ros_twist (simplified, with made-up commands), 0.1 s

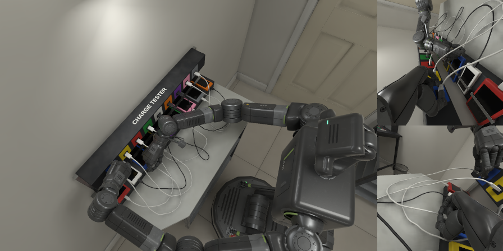R 578 91 53, -5 24 -97, 35 91 20, 0, tips 17 40 106, 19 54 109, 6 45 63, -10 43 56, -22 42 51. L 683 188 187, 63 -22 -74, 32 95 0, 4, tips 20 -34 106, 18 -60 108, 6 -45 63, -10 -43 56, -22 -42 51. Base. Camera 317 336 1049, 17 -44 -88, -94 -34 -1

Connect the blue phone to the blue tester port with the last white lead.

right_twist: {linear: {x: 0.000, y: 0.000, z: 0.000}, angular: {x: 0.00, y: 0.00, z: 0.00}}
right_gripper: {position: 0.000}
right_thumb: {thumb_x: 0.000, thumb_y: 0.000, thumb_z: 0.000}
right_index: {index_x: 0.000, index_y: 0.000, index_z: 0.000}
right_middle: {middle_x: 0.000, middle_y: 0.000, middle_z: 0.000}
right_ring: {ring_x: 0.000, ring_y: 0.000, ring_z: 0.000}
right_little: {little_x: 0.000, little_y: 0.000, little_z: 0.000}
left_twist: {linear: {x: 0.003, y: -0.009, z: -0.006}, angular: {x: 0.09, y: -0.06, z: 0.05}}
left_gripper: {position: 0.000}
left_thumb: {thumb_x: 0.000, thumb_y: 0.000, thumb_z: 0.000}
left_index: {index_x: 0.000, index_y: 0.000, index_z: 0.000}
left_middle: {middle_x: 0.000, middle_y: 0.000, middle_z: 0.000}
left_ring: {ring_x: 0.000, ring_y: 0.000, ring_z: 0.000}
left_little: {little_x: 0.000, little_y: 0.000, little_z: 0.000}
cmd_vel: {linear: {x: 0.000, y: 0.000}, angular: {z: 0.00}}
